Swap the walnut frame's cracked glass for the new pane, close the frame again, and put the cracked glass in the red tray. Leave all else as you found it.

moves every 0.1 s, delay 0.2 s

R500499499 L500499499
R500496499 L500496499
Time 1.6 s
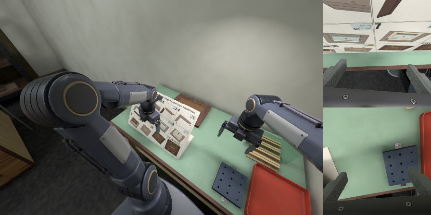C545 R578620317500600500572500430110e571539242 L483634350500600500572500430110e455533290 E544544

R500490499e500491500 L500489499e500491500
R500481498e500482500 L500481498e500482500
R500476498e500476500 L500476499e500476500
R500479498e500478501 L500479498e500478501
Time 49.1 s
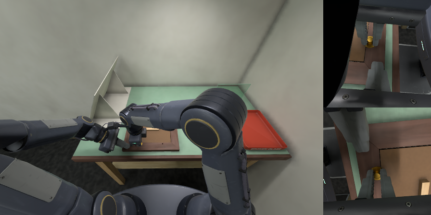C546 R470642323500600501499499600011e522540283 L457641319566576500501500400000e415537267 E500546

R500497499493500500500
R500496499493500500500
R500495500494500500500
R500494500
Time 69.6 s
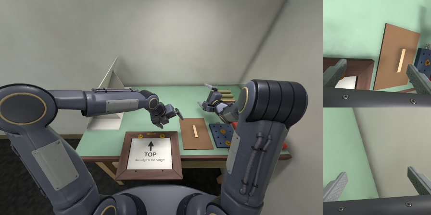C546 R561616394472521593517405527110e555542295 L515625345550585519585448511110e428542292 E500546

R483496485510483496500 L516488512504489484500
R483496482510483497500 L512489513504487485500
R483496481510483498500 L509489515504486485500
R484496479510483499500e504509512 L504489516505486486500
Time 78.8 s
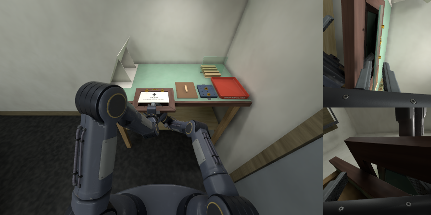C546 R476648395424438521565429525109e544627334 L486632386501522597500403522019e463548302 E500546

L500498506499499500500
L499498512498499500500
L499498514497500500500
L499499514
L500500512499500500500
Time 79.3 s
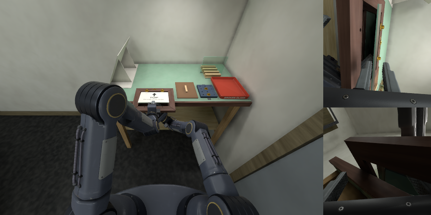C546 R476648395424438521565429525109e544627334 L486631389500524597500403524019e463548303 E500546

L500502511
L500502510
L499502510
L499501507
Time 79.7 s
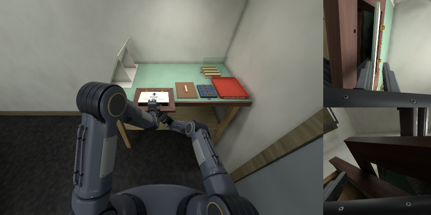C546 R476648395424438521565429525110e544627334 L486632394500526597500403526019e462549304 E500546

hold
hold
hold
L501499500500500500481
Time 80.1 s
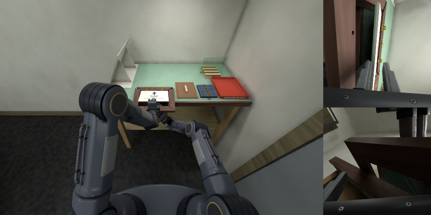C546 R476648395424438521565429526110e544627334 L485633397500526597500403526019e462550306 E500546

hold
hold
hold
hold
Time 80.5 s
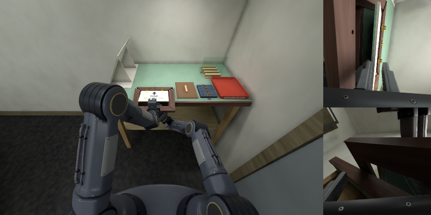C546 R476648395424438521565429525110e544627334 L486633397500526597500403526010e462550306 E500546

hold
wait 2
L500499498
L500499497
R500498499 L500498496
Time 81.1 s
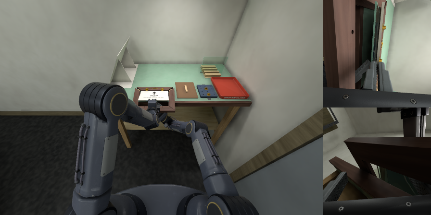C546 R476648395424438521565429525109e544627334 L486633397500526597500403526003e462550306 E500546

R500497499 L500499496501500499500
R500496499 L500500497502500499500
R500496499 L500501498502500500500
L500500498502500500500
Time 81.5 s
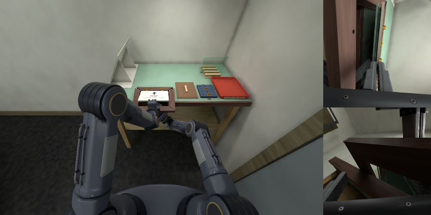C546 R476648395424438521565428525110e544627334 L486632396500525597500403525003e462550305 E500546

R500498499
L500499499
hold
L500499499500500500517
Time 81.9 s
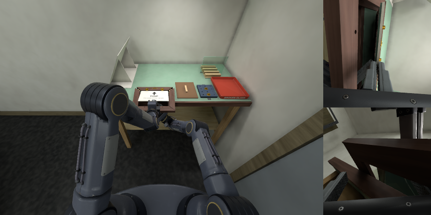C546 R476647395424438521565428525109e544626334 L486633395500523597500403523003e462551306 E500546

L500499499
hold
hold
hold
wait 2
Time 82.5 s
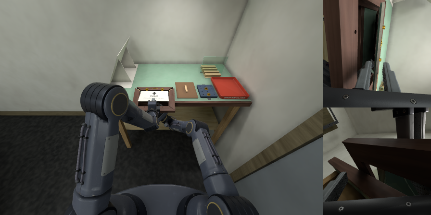C546 R476647395424438521565428525109e544626334 L486633395500524597500403524020e462551306 E500546

hold
L499499499
L498499499
L496500499
L494500499
L492500499
L492499499
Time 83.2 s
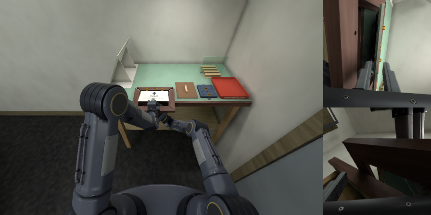C546 R476647395424438521565428525109e544626334 L485633395501524597500403524020e462551306 E500546

L493499499
L495500499
hold
hold
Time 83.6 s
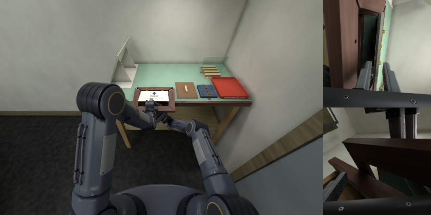C546 R476647395424438521565428525109e544626334 L482633395500523597500403523020e460551306 E500546

hold
L501500502501500501500
L501500505
L500501507
L500500507500501500500
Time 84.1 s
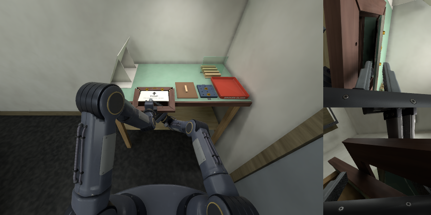C546 R476647396424438521565428525110e544626334 L481633396500523597500403523020e460551307 E500546

L500501507
L500501506
hold
hold
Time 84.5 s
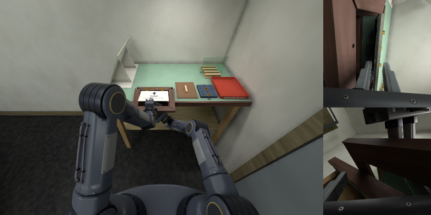C546 R476647395424438521565428525110e544626334 L482634399501523597501403523020e460552308 E500546

L500499499
hold
L500499499500500500480
hold
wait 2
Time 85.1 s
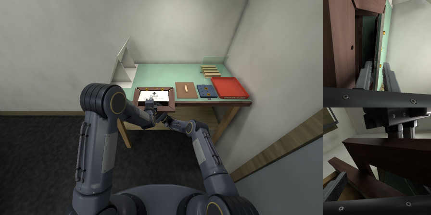C546 R476647395424438521565428525110e544626334 L481634400501523597501403523020e460553309 E500546

hold
hold
hold
hold
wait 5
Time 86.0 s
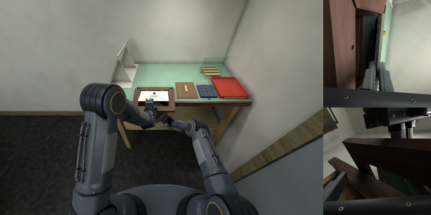C546 R476647395424438521565428525110e544626334 L482634400501523597500403523006e460553309 E500546

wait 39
R500507498 L500498497
R500515497 L500497494e504499497
R500521497 L500495493
R500520497 L500492493
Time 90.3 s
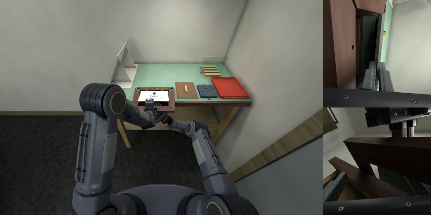C546 R476649395424438521565428525110e544627334 L481634399501523597501403523006e460553309 E500546

R500520496 L500485494
R502518493 L500479494
R505515488500501499500 L499473494500501499500
R507511483501503498500 L495470492498503499500
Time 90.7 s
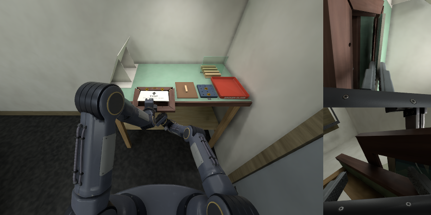C546 R476657394424438521565428525110e542636332 L482631397501524597501403524006e460550306 E500546

R509506482501506496500 L490468488494506498500
R509505482502510493500 L485468482490508497500
R510503484502513491500 L479471477487510497500
R510502486502515489500 L474473473486511498500
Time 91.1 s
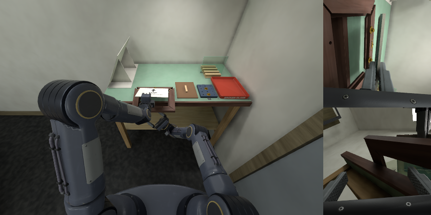C546 R479662388423441525564426521110e545634332 L479619393508531595501405531006e452542296 E500546

R511501487503516489500 L469475470485511499500
R511501487503516489500 L466476467485510500500
R510501487502517489500 L462478465484508502500
R508498488501517489500e511479500 L460482464484507503500e483496459
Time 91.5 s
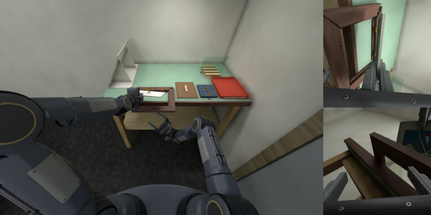C546 R483663383422452541555416505110e551621335 L468609382523550583505414551006e434534276 E500546

R505495490499517490500 L456486464484505504500e476501465
R502492492497516490500 L450489464484503505500
R500489494496516490500 L451491464484501506500
R500487495496517491500 L451491464484500506500
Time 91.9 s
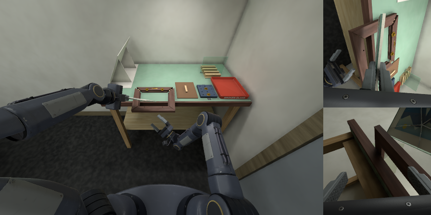C546 R486663378428463559541409494110e556612335 L451603368527569567514429568006e425532258 E500546

R500487495495517492500 L453492465484499506500
R499487494495517491500 L451490464483498506500
R500487494495517491500 L452489463484496506500
R500488494495517491500 L453488464484495506500
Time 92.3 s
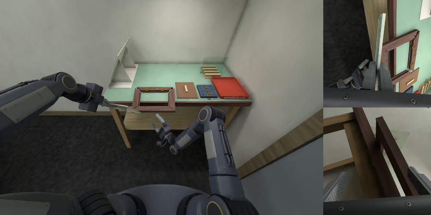C546 R486658377441477577527404492110e556602334 L431600353521585548520449583006e418535248 E500546

R501487494495517491500 L454487463484494506500
R501487494495517491500 L455485463484493505500
R501485495495517492500 L455482461484491505500
R501483497495515493500 L458481462484490505500
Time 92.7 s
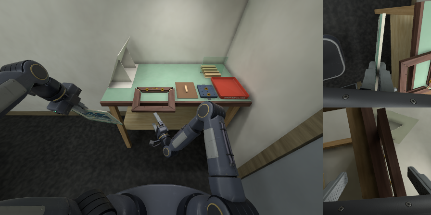C546 R486653374459490591511401495110e552594333 L411595338511596527517471594006e415536244 E500546

R502480504496512494500 L459479462484489505500
R502479512498508496500 L464478465485489505500
R502484519499504498500 L478485478490493503500
R501489521e507493497 L493493492496497502500
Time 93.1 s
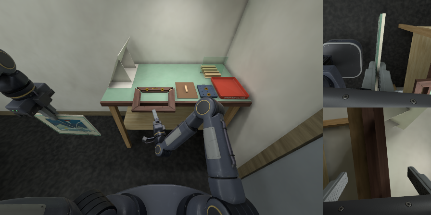C546 R487646375476499597501400500110e548586331 L393588322503600506505494600006e416536244 E500546

R501494514
R501497505
hold
hold
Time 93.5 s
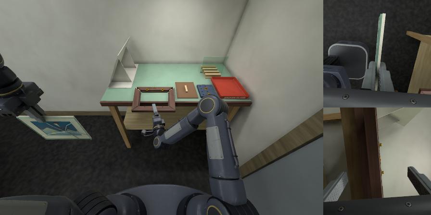C546 R487642382478500598500400500110e549582329 L390585318500600500500500600006e417535245 E500546

hold
hold
R502500499
hold
R502500499
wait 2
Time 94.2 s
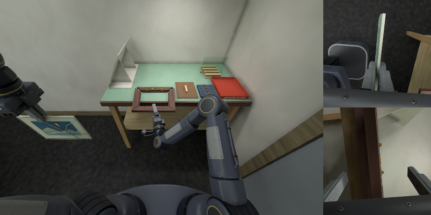C546 R487642382478500598500400500110e550582330 L390585318500600500500500600006e417535245 E500546

R500500501500500500460
R498500503501500501460
R498500503501500501460
hold
R501499499500500500460
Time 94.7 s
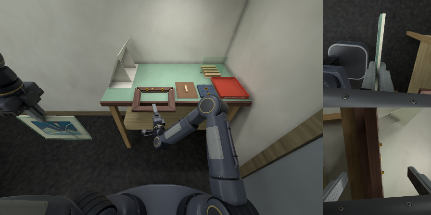C546 R486643382478500598500400500110e549582330 L390585318500600500500500600006e417535245 E500546

R501499499500500500460
R501499499500500500461
hold
hold
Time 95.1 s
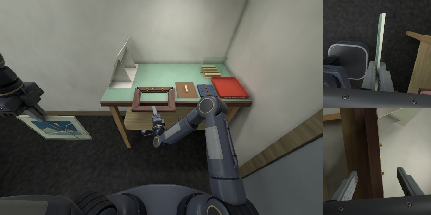C546 R486643383478500598500400500070e549583330 L390585318500600500500500600006e417535245 E500546

hold
hold
R501499499500500500460
hold
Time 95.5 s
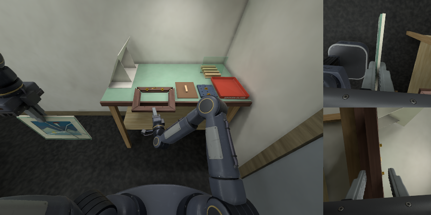C546 R486643383478500598500400500040e549583330 L390585318500600500500500600006e417535245 E500546

hold
hold
hold
hold
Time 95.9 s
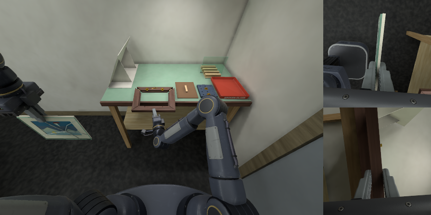C546 R486643383478500598500400500020e549583330 L390585318500600500500500600006e417535245 E500546

R501497502
R501496505
R501495507
R501496508
R501496510
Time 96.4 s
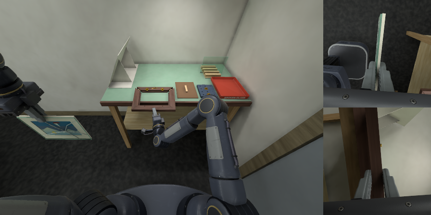C546 R486642384478500598500400500020e549582330 L390585318500600500500500600006e417535245 E500546

R501497512
R501497514
R501498516
R501498516e503505502
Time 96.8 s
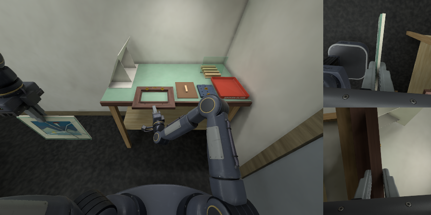C546 R486641389478500598500400500020e550581329 L390585318500600500500500600006e417535245 E500546

R501498516501500500500
R501499515
R501499515
R501500513
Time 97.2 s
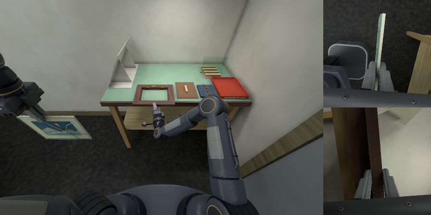C546 R486641396478500598500400500020e551583330 L390585318500600500500500600006e417535245 E500546

R501501511
R501502509
R501502508
R501501504
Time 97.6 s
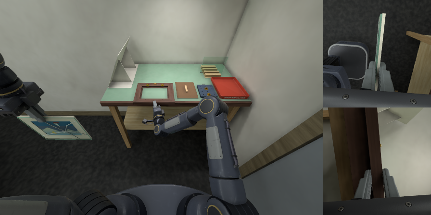C546 R486642401478500598500400500020e550584330 L390585318500600500500500600006e417535245 E500546

hold
hold
hold
R501500500500500500516
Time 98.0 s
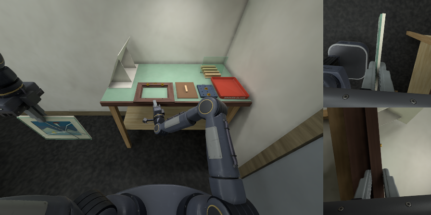C546 R486642403478499598500400499020e550585331 L390585318500600500500500600006e417535245 E500546

hold
hold
R501499499
hold
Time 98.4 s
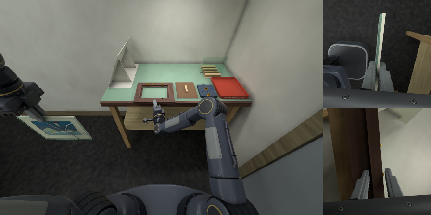C546 R486643403478499598500400499034e550585331 L390585318500600500500500600006e417535245 E500546

hold
hold
hold
hold
hold
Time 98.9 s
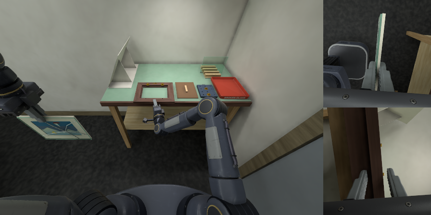C546 R486643403478499598500400499036e550585331 L390585318500600500500500600006e417535245 E500546

hold
R501497488500500500540
R501494478500500500540
R500483477500499501540e505487495
R499472484501499501540e509481492
R498457492502497502540e512473487
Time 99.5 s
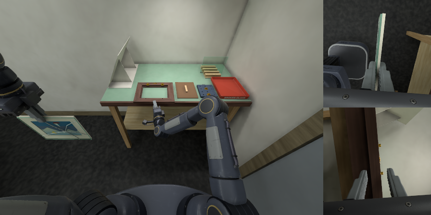C546 R486641398478500597500400500039e550583330 L390585318500600500500500600006e417535245 E500546

R496446496503495503529e514467483
R495440499503493504500e517466480
R495446500503492503500e518470480
R494458500500490502500e519476481
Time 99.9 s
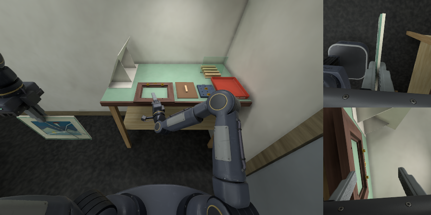C546 R485623395473496596503400497081e555573325 L390585318500600500500500600006e417535245 E500546

R494471500496488501500
R496486499491486499500
R498498499488486496500
R501505498486486494500
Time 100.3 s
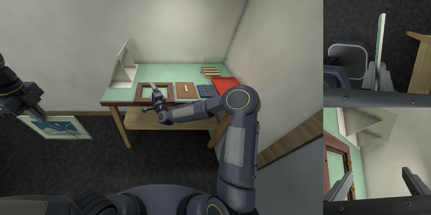C546 R482608395459498591506400500090e562562317 L390585318500600500500500600006e417535245 E500546

R504507497485487493500
R509509495485489493500
R513509494484490492500
R518509494484492491500
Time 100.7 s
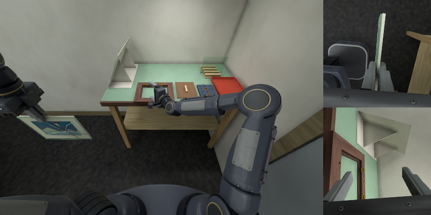C546 R482610395444519580496402521090e569557311 L390585318500600500500500600006e417535245 E500546

R523509494483494490500
R527509493483496489500
R530507493483497489500
R534505493483499489500
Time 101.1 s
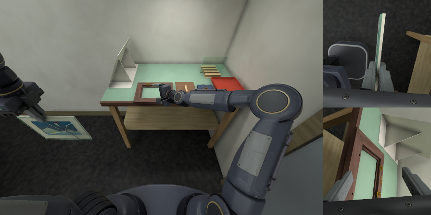C546 R490614393440544567481411541090e573552304 L390585318500600500500500600006e417535245 E500546

R538504493482501488500
R540502492483502488500
R542500492484504488500
R545497492484506488500e490492491
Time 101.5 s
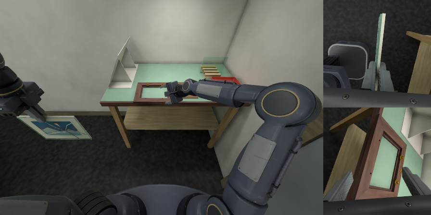C546 R504616390449568553467428561090e570545297 L390585319500600500500500600006e417535245 E500546

R545494491484507489500e491494494
R546490491484508489500
R546488491485509489500
R545485491485510490500
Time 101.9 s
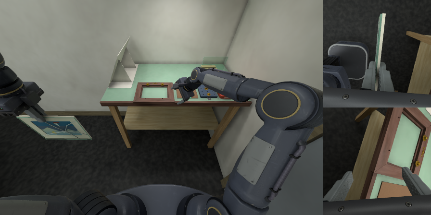C546 R522615387465585539464449578090e567542293 L390585319500600500500500600006e417535246 E500546

R545482490485511490500
R544480490486512490500
R541479489487513491500
R539476489487514492500
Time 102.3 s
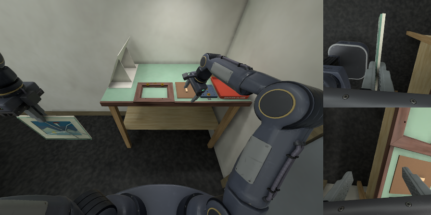C546 R541608383482595524470472591090e566541293 L390585319500600500500500600006e417535245 E500546

R537474489487515493500
R535473489487515494500
R531474489489515495500
R518484492493509497500
